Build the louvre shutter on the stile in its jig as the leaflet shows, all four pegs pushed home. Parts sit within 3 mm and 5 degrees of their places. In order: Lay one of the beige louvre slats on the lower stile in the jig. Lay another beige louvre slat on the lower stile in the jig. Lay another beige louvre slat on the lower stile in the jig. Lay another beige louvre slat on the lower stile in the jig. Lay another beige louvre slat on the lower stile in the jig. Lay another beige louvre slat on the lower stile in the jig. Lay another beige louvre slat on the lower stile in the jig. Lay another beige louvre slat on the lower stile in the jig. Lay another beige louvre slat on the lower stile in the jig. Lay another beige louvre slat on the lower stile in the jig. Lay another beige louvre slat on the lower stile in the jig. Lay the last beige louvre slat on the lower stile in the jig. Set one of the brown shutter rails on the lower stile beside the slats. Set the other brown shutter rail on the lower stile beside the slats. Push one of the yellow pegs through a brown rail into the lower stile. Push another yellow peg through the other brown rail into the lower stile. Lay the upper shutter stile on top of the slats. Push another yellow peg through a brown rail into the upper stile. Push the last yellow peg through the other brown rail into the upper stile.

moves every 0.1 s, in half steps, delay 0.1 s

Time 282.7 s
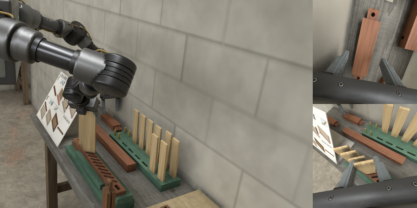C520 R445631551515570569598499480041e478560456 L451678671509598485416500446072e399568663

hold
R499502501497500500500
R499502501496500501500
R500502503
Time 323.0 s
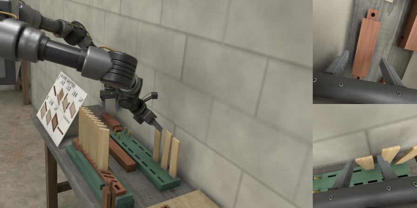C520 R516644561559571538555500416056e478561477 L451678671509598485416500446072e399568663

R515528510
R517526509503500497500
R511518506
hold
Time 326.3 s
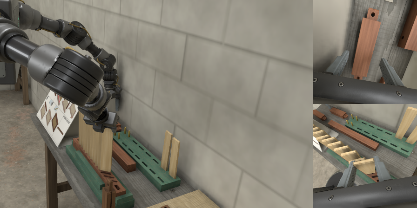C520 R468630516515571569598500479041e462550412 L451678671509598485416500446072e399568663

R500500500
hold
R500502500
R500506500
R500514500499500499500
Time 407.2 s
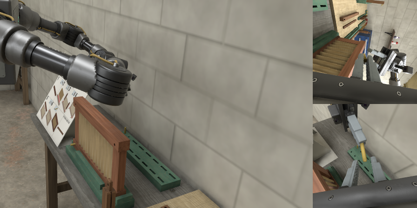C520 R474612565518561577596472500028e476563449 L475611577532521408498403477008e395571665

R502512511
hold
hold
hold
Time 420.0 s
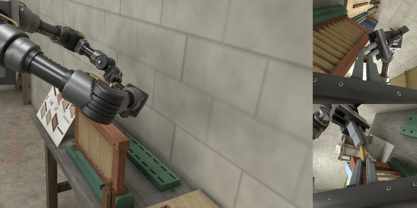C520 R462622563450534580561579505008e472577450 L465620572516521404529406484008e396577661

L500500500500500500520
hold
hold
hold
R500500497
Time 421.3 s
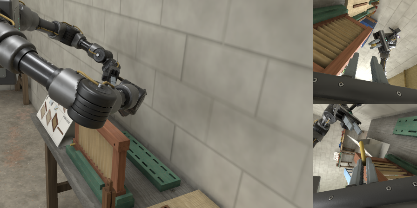C520 R467612545462537585561579494008e468572431 L460612585516522404529406484028e389571668

R506476384493532498500 L450458531
R502490383494534500500e420458383 L468474522
R501502381493536498500e413452390 L486488511
R497510382493536498500 L496496504
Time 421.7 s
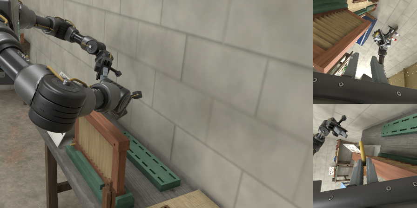C520 R468608522483541589559577476008e454564407 L451605591516522404529406484028e378566676

R492518381493536498500
R488526382493536498500
R485534385493536498500
R485542388493534498500
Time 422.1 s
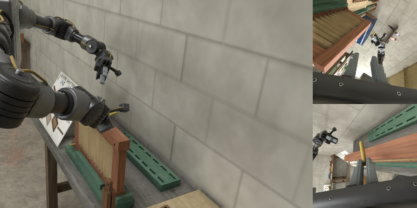C520 R466612499506546589552575458008e435554389 L450605591516521404529406484028e378566676

R483550395493532498500
R486558403493530498500
R489558430494524497500
R494552459496516498500
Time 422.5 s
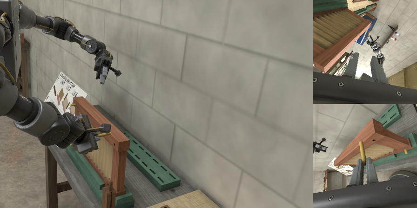C520 R463622478525550583542572444008e421545381 L450605591516521404529406484028e378566676

R502540493499510499500
R508526514
R506514519
R503504509499502501500
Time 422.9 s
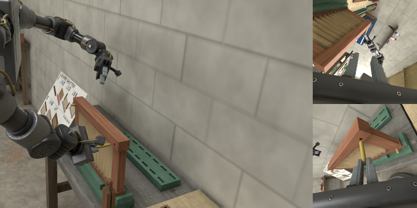C520 R463629477530550581539571441008e422548381 L450605591516521404529406484028e378566676

R499500501
hold
hold
R504506510
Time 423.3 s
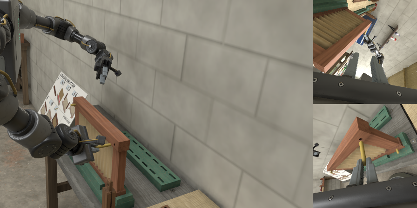C520 R463629478531551580538571441008e423549382 L450605591516521404529406484028e378566676

R508510520500498500500
R509512524
R508512523
R506510519
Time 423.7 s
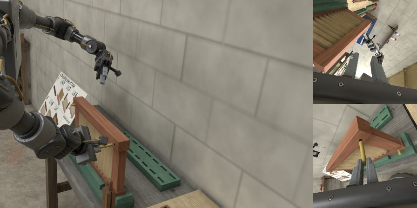C520 R465631481530551581539571441008e425552383 L450605591516521404529406484028e378566676

R504508516
R504504513 L500500500
R505504511
R510502510
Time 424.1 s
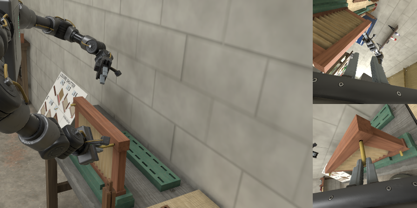C520 R466633484530551581539571441008e427555384 L450605591516521404529406484028e378566676

R513500507
R514498509
R514498509
hold
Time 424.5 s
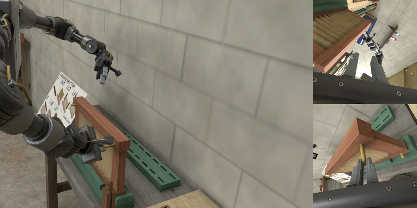C520 R468633486530551581539571441008e428556385 L450605591516521404529406484028e378566676

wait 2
R500498500
hold
R506498503
R513498507
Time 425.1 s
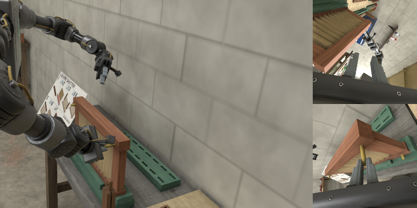C520 R469633486530551581538571441008e429557386 L450605591516521404529406484028e378566676

R518500513
R524500516
R524500516
R521498513499500501500
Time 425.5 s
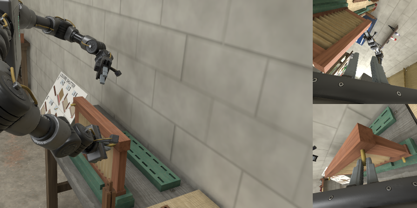C520 R472633489530551581539571441008e431558387 L450605591516521404529406484028e378566676

R515498510497500503500
R514496509497500503500
hold
R506498503
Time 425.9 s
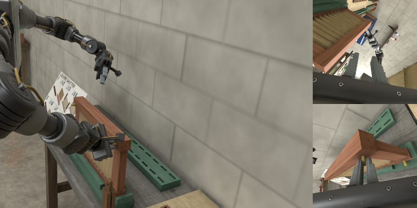C520 R476633491529553580538571440008e433559389 L450605591516521404529406484028e378566676

R501500501500500500500
hold
hold
R499500499
R496500498501500499500
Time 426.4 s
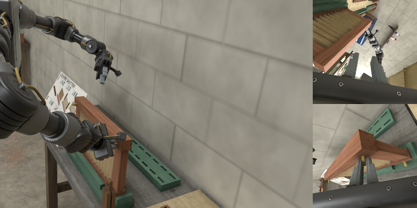C520 R476633491529553580537570440008e434560389 L450605591516521404529406484028e378566676

R493502496503500497500
R492502494503500497500
R492502494503500497500
R494500497501500499516
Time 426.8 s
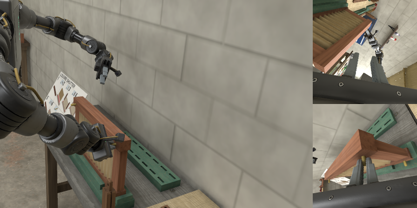C520 R475633490529552580538571441008e433559388 L450605591516521404529406484028e378566676

hold
hold
hold
R496500498
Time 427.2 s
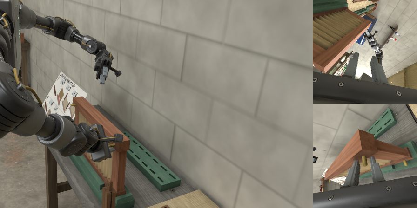C520 R474633490530551581539571441024e432559388 L451605591516521404529406484028e378566676

R486500491
R475500482500500500516
R459494465
R445486447
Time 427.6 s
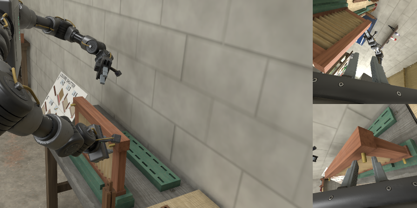C520 R472633488530551581539571441038e431558387 L451605591516521404529406484028e378566676

R443478436
R445474436
R458478449
R471486464
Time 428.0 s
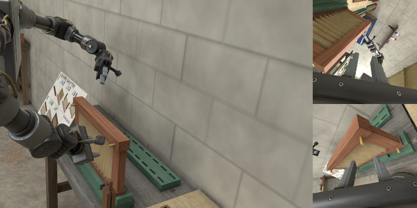C520 R461629477530551581539571441040e422548381 L450605591516521404529406484028e378566676

R486494483
hold
hold
hold
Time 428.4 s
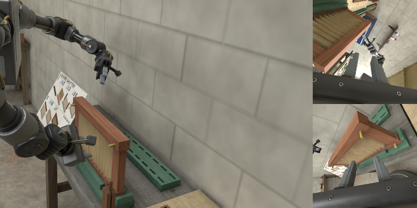C520 R457627472530551581539571441040e418543380 L450605591516521404529406484028e378566676

hold
hold
hold
hold
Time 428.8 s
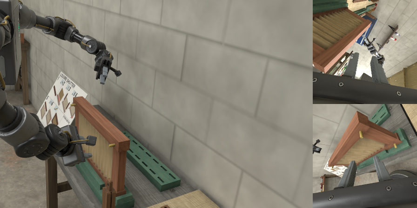C520 R458627472530551581539571441040e418543380 L450605591516521404529406484028e378566676

hold
hold
hold
hold
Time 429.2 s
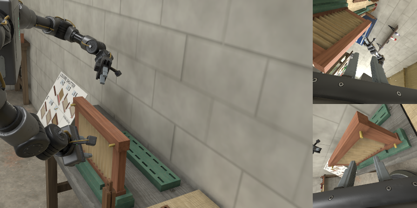C520 R458627472530551581539571441040e418543380 L450605591516521404529406484028e378566676

done
